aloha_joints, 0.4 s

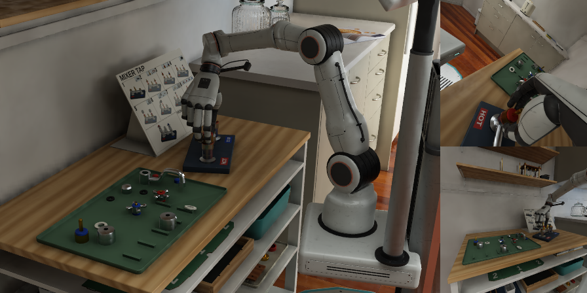R joints 32 17 89 -4 112 -158, 519 -160 113, 1 -1 -100, 9 100 -1, 37, tips 21 37 177, 34 96 178, 9 95 178, -14 57 94, -30 56 84. Torso joints 296. Base. Camera 106 1601 857, 19 -90 -40, -98 -21 1
[0.561, 0.303, 1.549, -0.070, 1.950, -2.756, 0.27, 0.021, 0.037, 0.177, 0.034, 0.096, 0.178, 0.009, 0.095, 0.178, -0.014, 0.057, 0.094, -0.030, 0.056, 0.084, 0.296, 0.000, 0.000, 0.000]

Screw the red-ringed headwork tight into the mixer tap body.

[0.540, 0.358, 1.479, -0.176, 2.077, -2.906, 0.27, 0.021, 0.038, 0.176, 0.034, 0.096, 0.178, 0.009, 0.095, 0.178, -0.014, 0.057, 0.094, -0.030, 0.056, 0.085, 0.296, 0.000, 0.000, 0.000]
